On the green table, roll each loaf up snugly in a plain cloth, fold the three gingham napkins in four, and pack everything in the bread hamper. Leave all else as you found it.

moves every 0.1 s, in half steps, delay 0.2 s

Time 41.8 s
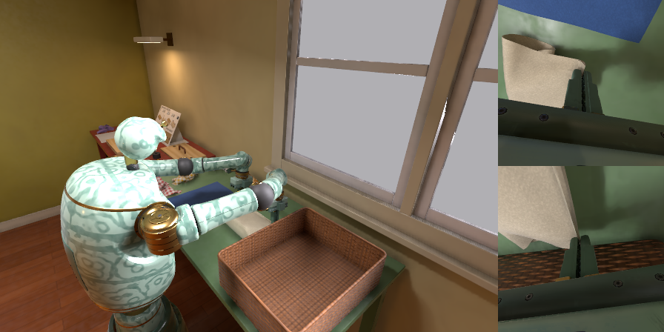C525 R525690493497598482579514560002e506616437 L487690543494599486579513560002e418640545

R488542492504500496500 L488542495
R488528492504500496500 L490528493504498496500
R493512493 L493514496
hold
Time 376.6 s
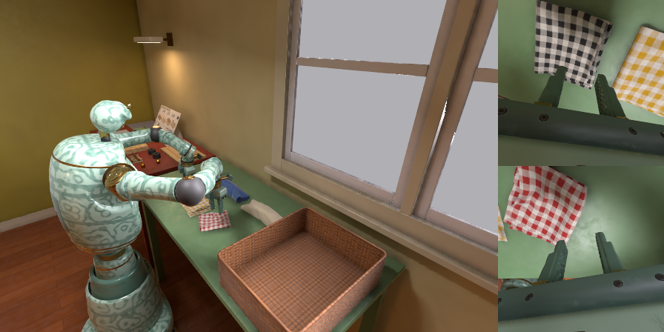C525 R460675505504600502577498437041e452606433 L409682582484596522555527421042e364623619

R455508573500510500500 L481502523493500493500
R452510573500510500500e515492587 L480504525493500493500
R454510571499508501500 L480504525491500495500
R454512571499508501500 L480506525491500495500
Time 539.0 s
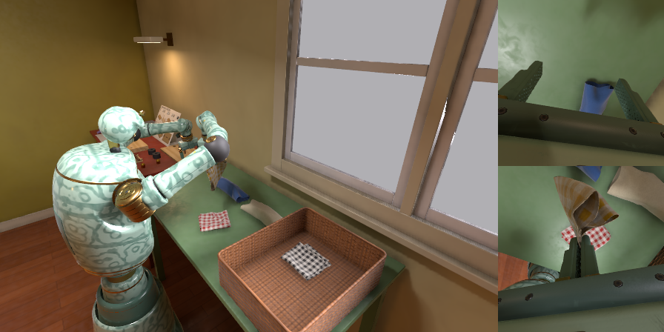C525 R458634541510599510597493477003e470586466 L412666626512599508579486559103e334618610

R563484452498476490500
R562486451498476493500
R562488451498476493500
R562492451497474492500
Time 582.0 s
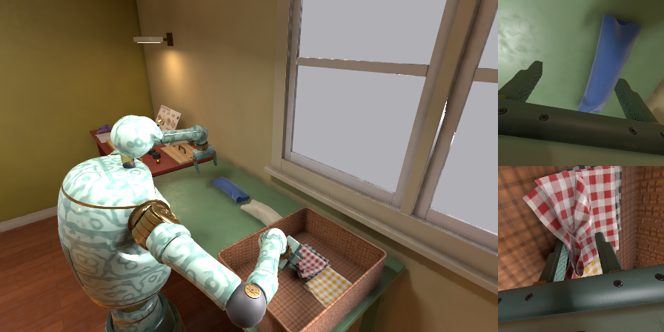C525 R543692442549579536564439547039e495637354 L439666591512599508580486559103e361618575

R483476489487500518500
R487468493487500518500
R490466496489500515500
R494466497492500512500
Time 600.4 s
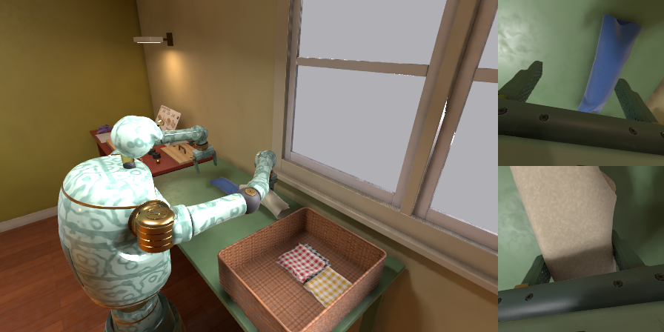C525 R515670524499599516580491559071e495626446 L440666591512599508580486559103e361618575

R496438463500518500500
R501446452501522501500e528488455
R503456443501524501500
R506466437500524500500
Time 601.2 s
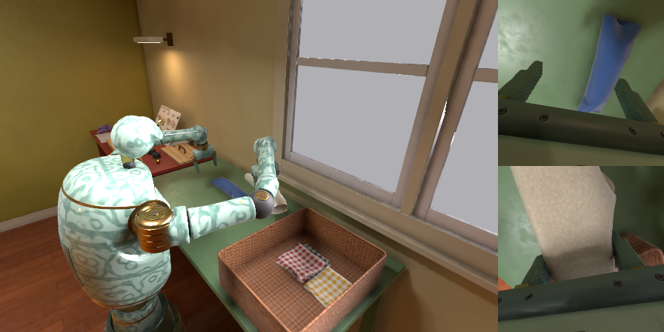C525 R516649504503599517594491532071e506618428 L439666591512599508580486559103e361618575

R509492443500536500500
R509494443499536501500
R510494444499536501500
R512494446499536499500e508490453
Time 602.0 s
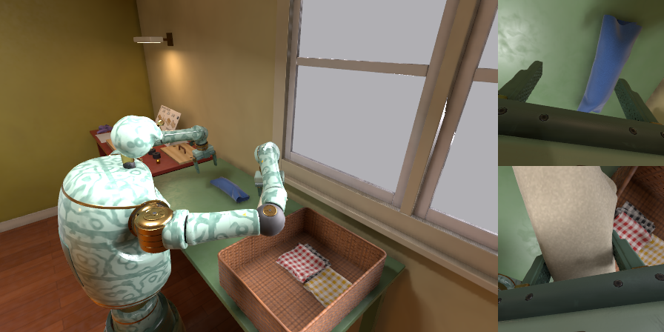C525 R521648481512599512597491478071e511617407 L440666591512599508579486559103e361618575

R511494450500534500500e500490459
R508496450500536500500
R508498453500536500500
R507496454499536501500
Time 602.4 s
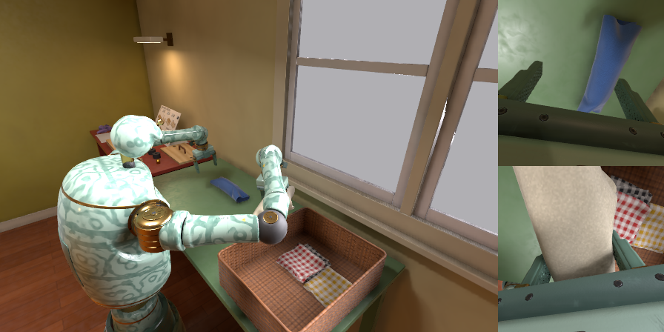C525 R523647469515599509588491453071e511616397 L439666591512599508580486559103e361618575

R505496456497536500500e497488468
R505498459499532499500e496486466
R502496474500520500500
R500496492
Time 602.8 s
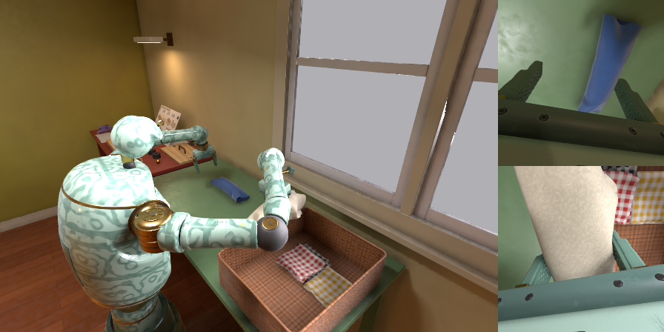C525 R525647460516599504572491431072e511615389 L440666591512599508580486559103e361618575

hold
hold
R499496499
R500496494501502499500
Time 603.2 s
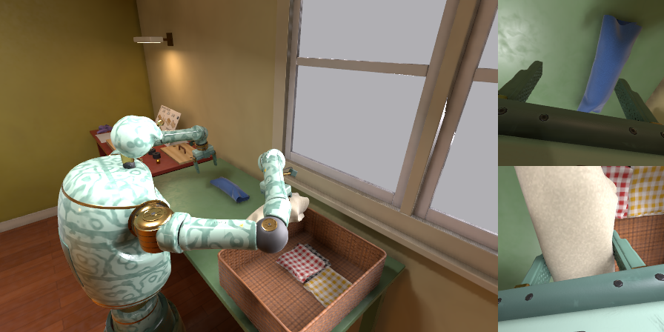C525 R525647458516599503568491427072e510614387 L440666591512599508579486559103e361618575

R502496480501514499500
R504498466500528500500
R505498456500534500500e493490469
R505498456500536500500e491488465
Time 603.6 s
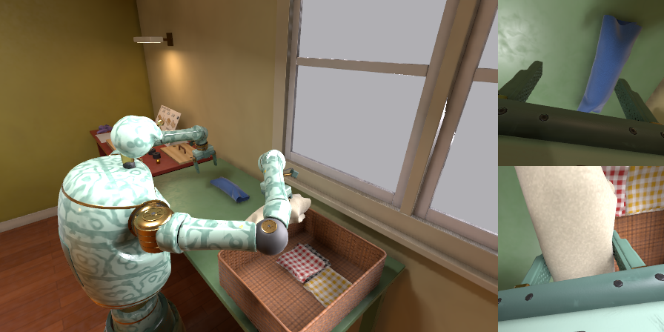C525 R526647455517599503563491423072e510614385 L440666591512599508580486559103e361618575

R505498456500536500500
R504498457497536500500
R504498460497536500500e492490473
R504498460500536500500e490492469
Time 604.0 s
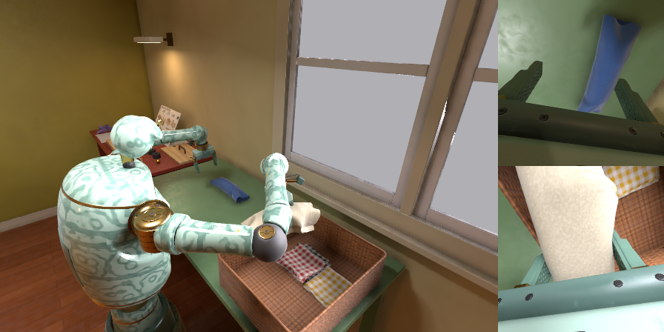C525 R527647445516599498540492409072e508613378 L439666591512599508580486559103e361618575

R503498462500536500500
R503500462500536500500
R501500463499536499500e490494475
R499500466499536499500e491492478
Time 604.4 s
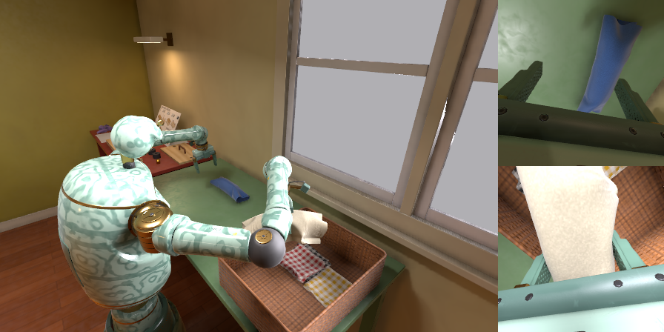C525 R528648437515599493513491401072e507612373 L440666591512599508580486559103e361618575

R499498469500536500500e492496482
R499500472500536500500e492496482
R497500473500536500500e492494482
R496500475500534500500e492494485
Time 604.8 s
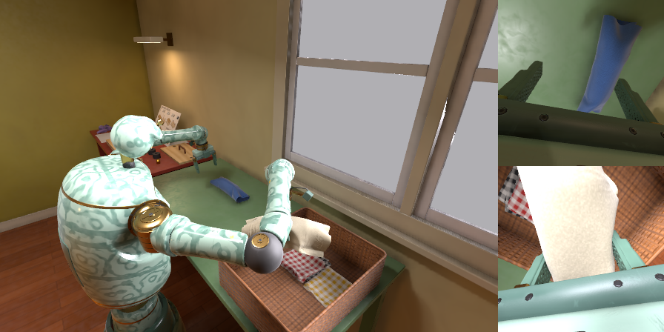C525 R528648430513599489486491401072e505611368 L439666591512599508579486559103e361618575

R495502476500534500500
R495504476499536499500
R493508478499536499500e494500486
R495510479500536500500e492498485
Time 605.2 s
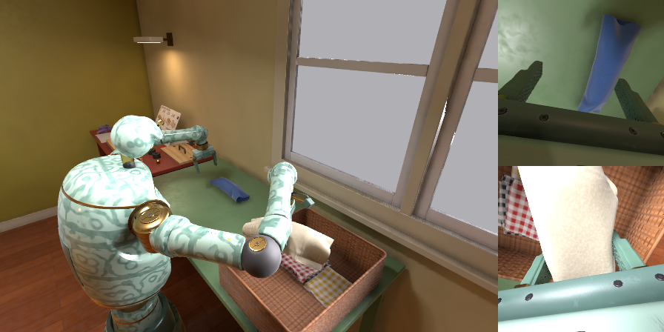C525 R528649425509599487460491409072e503611365 L439666591512599508579486559103e361618575

R494508480500536500500
R492510482500534500500
R492512482500534500500
R492510485500534500500
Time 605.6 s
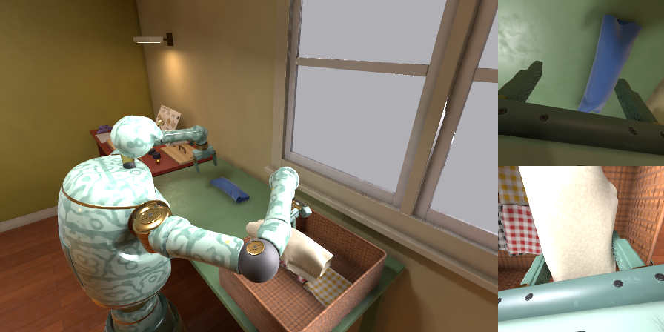C525 R527652420505599484437491423072e502611362 L440666591512599508580486559103e361618575

R494508489500528500500
R495504493500518500500
R496502496500510500500
hold
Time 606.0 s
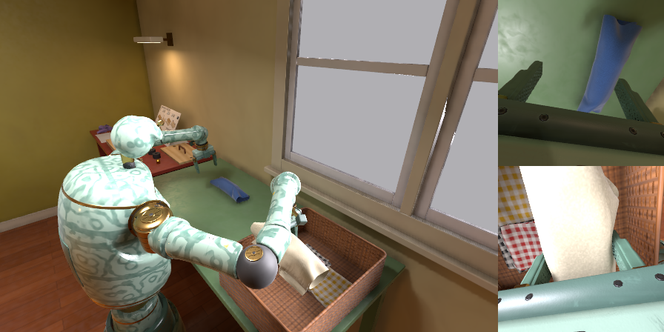C525 R525654417502599484421491439072e501613360 L440666591512599508580486559103e361618575

hold
R500496500
hold
hold
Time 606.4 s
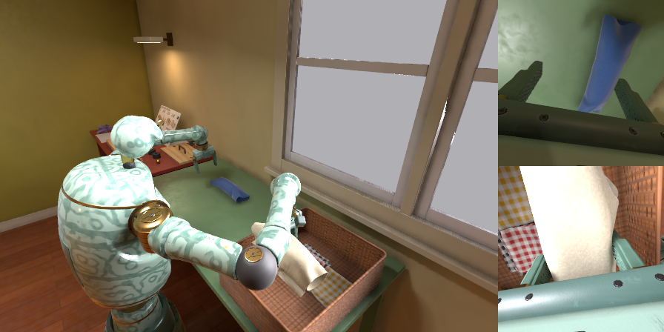C525 R525655417501599484420491441072e500614359 L440666591512599508580486559103e361618575

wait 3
R499508501
R500522503
R502532504
R503536506
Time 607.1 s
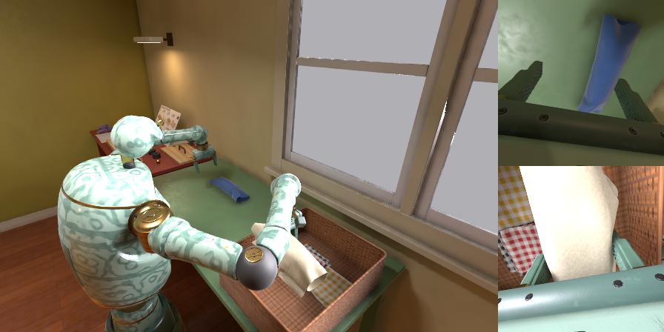C525 R525656417501599483420491441072e501614359 L439666591512599508580486559103e361618575

R502540504
R500540503501498499500
R500540503
R499540501
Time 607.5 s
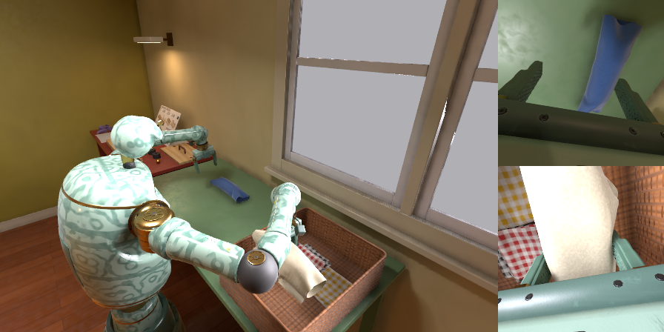C525 R526665418501599483420491441072e501617360 L440666591512599508580486559103e361618575

R499540501
R499540501
R497540500
R497540497
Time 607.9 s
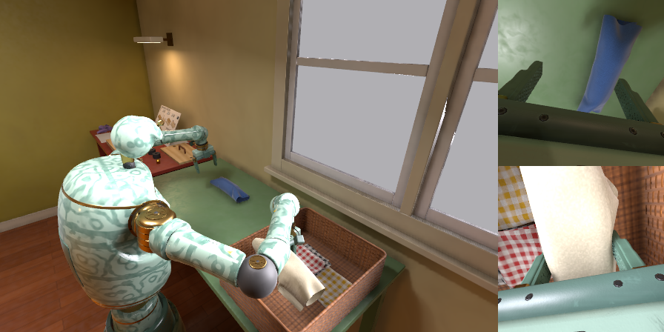C525 R526674419502599484420492440072e501621360 L440666591512599508580486559103e361618575

R496540496
R496540496
R491538495
R487536491499500501500
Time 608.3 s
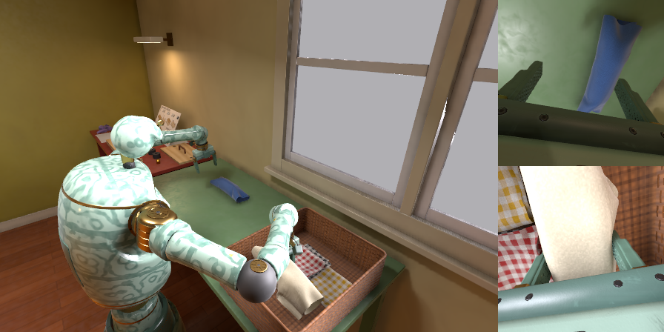C525 R526684418501599484420491441072e501624360 L440666591512599508580486559103e361618575

R480530487
R474526481499500501500
R469520477497500503500
R466518475
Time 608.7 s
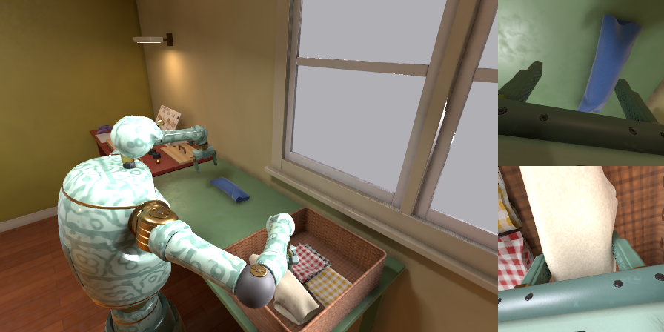C525 R523692416501599483420491441072e500627358 L440666591512599508580486559103e361618575

R465516476497500503500
R465512476499500504500
R465510476497500506500
R466508475
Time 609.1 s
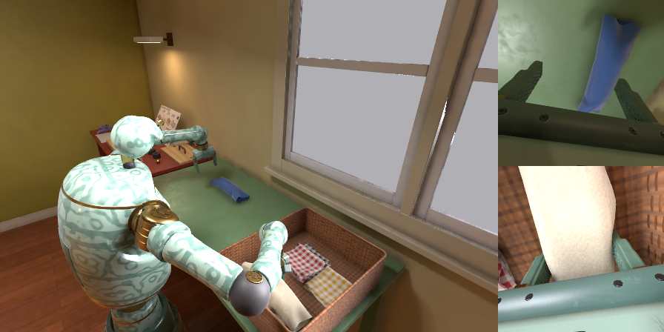C525 R516696411499598481420488441072e497627354 L440666591512599508579486559103e361618575

R472506480497500503500
R481502485
R490500493
hold
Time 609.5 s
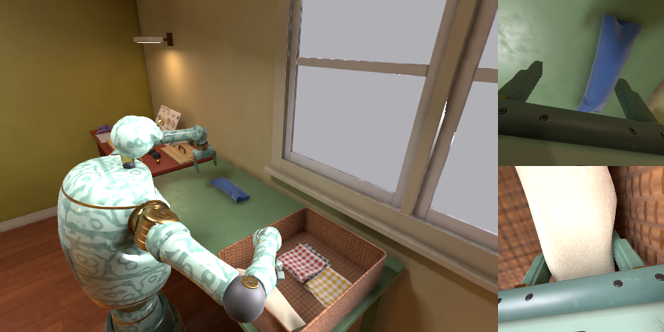C525 R509698406496598480421485441072e494627350 L439666591512599508579486559103e361618575

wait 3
R499498499
R497500497
R497502497
R497504497
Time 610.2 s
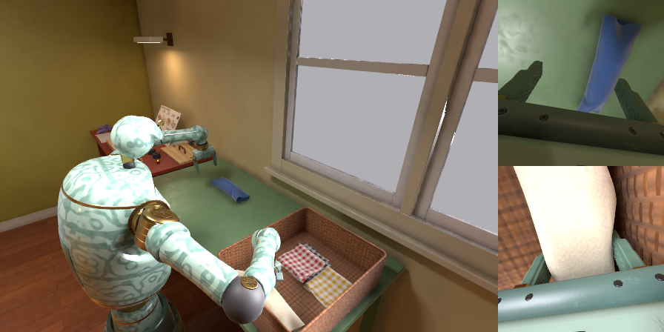C525 R509699406496598480421485441072e493627349 L440666591512599508580486559103e361618575

hold
R497504497
hold
hold
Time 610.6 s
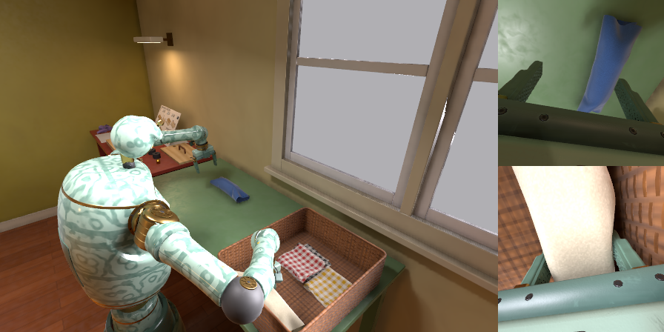C525 R508699406497598480421485441072e493627349 L439666591512599508579486559103e361618575

R499500499500500500510
R500498500500500500517
hold
hold
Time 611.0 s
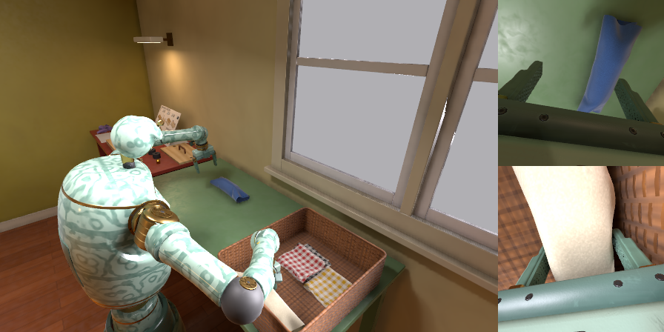C525 R508699406497598480420486441089e493627349 L439666591512599508580486559103e361618575

hold
hold
R500498500
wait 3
R499484501 L507500501499500499500
R500468506 L517502502497500497500
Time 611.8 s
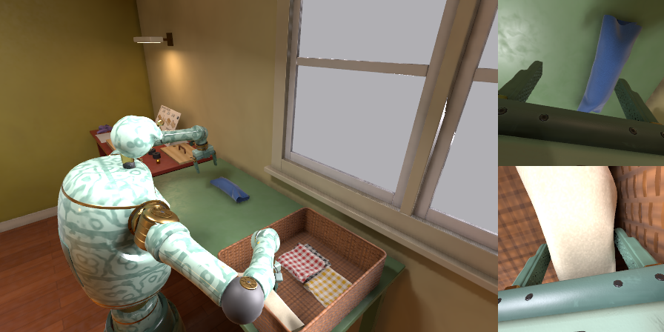C525 R509699406497598480421485441089e493627349 L439666591512599508580486559103e361618575

R500456508 L527504503494502497500
R500450511 L534506504493502496500
R500446511 L541510502491500495500
R500444511 L544512502491502495500
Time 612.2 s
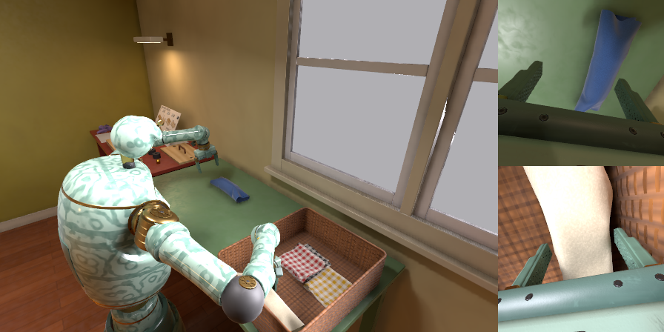C525 R509693407497598480421486441089e493625349 L443667592513599505580486559103e365618575

R505446510501498501500 L541512502491502495500
R507446507501496501500 L538512503491500495500
R510444504501492499500 L536512503493500496500
R511444502501488499500 L533512503494500497500
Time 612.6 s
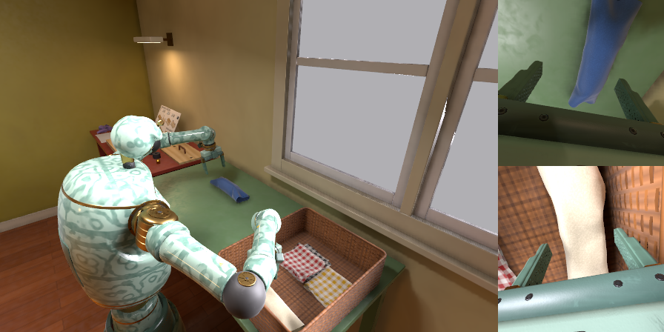C525 R509681409497598481421486440089e494623350 L452669592516599498580488559103e373620574

R514446499501488499500 L530512503496500499500
R518446498501488499500 L528512502497502497500
R520448496501488499500 L526514502496502496500
R520450494501490499500 L524514503494500497500
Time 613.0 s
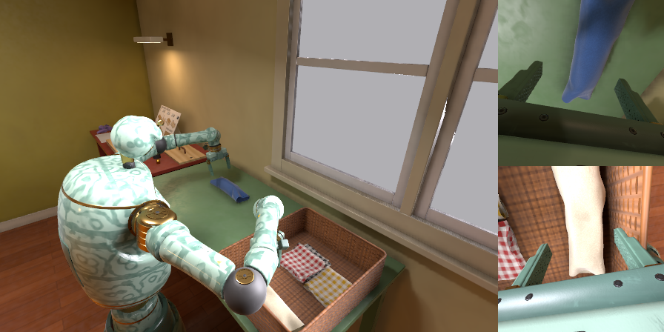C525 R512669410499598482426487434089e494620350 L460672593518598493580490559103e381622572

R522450491500490497500 L521512503496500499500
R526450489500488497500 L520512502497500497500
R528452487501488499500 L516514501497500497500
R526454486501490499500 L513514501496500499500
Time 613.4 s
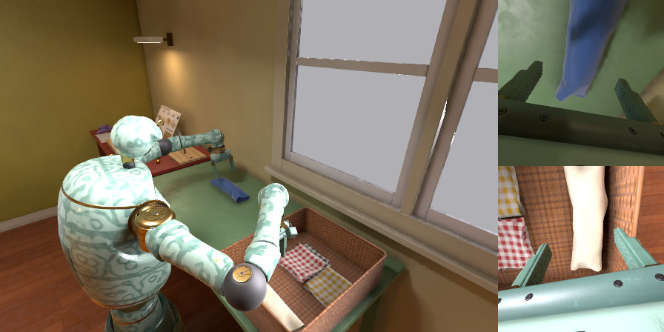C525 R516658409502598483431489428089e494617350 L465675594519597489580491559103e388624570

R522464488501492499500 L508508500496500499500
R517478491 L504504501
R507488495 L501502501
hold
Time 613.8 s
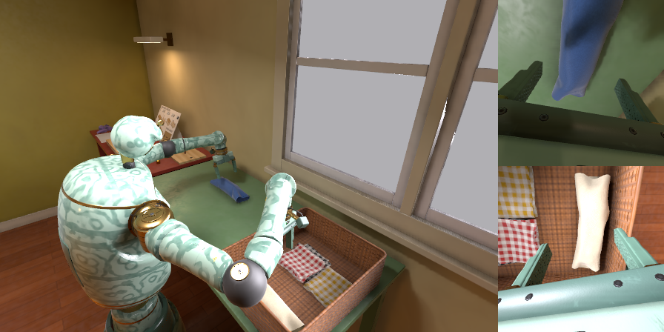C525 R522648406504599485437491423089e494615350 L468678594521597486580492559103e392626568

hold
hold
L500512497
R499500499501498499500 L503528494
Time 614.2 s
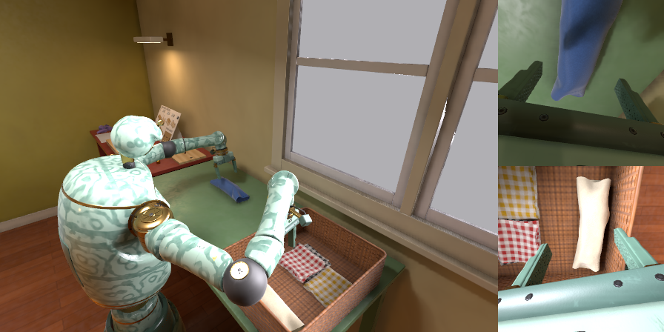C525 R523647405504599484437491423089e494614350 L469678594521597486580492559103e393626568

L505540491
R500500500500500500500 L507546490
L507550490500500497500
L508552491
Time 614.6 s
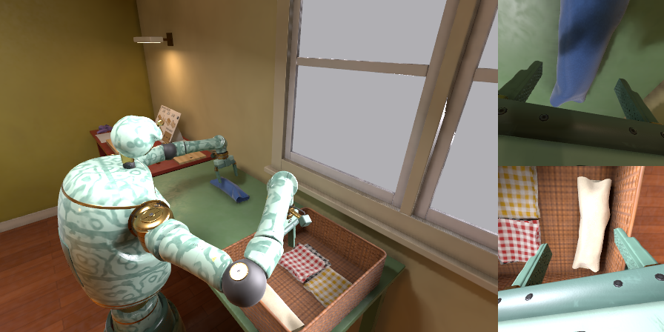C525 R523647405505599485438491422089e494614350 L469685593521597486580492559103e393629567

R499498499 L507552490
L505548491
L504538493
L503526494
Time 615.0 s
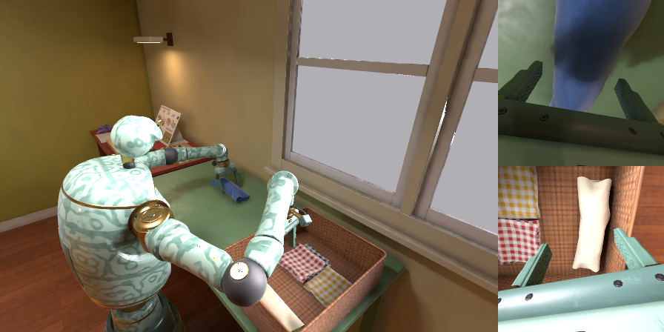C525 R523647405505599485438491422089e494614350 L471697591522596485580491559103e395634566

L500514497
hold
L500498500
hold
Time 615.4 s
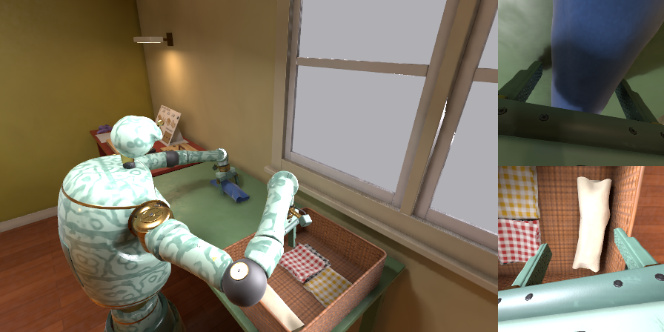C525 R523647405505599485438491422089e494614350 L472702590522596486580491559103e396638564

L500498500500500500497
L500498500500500500496
hold
L499498499500500500497
hold
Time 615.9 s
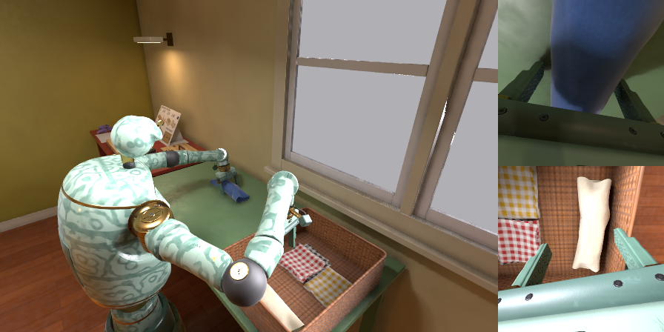C525 R523647405505599485438491422089e494614350 L472702590522596486580491559099e396638564

L500500500500500500497
L500500500
L499498499500500500497
hold
